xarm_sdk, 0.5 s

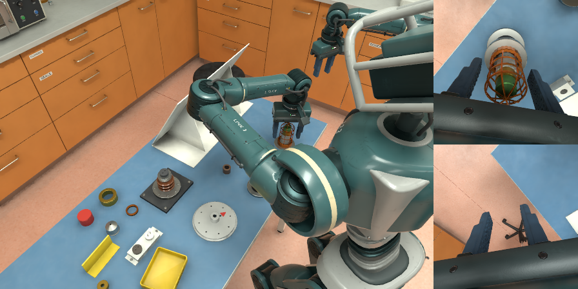R 501 -261 202, 1 0 -100, 0 100 0, 41. L 364 -20 112, 1 0 -100, 48 88 0, 66. Base. Camera -211 545 868, 61 -32 -72, -47 -88 0
right.set_servo_cartesian([500.5, -260.7, 202.2, -179.8, 0.4, 180.0])
right.set_gripper_position(316)
left.set_servo_cartesian([364.4, -20.4, 112.4, 180.0, 0.4, 151.1])
left.set_gripper_position(512)
base.move(0.0, 0.0, 0.0)

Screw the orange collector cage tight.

right.set_servo_cartesian([500.4, -260.7, 202.1, -179.8, 0.4, 180.0])
left.set_servo_cartesian([362.8, -19.5, 177.4, 180.0, 0.6, 152.5])
left.set_gripper_position(533)
base.move(0.1, 0.2, 0.0)
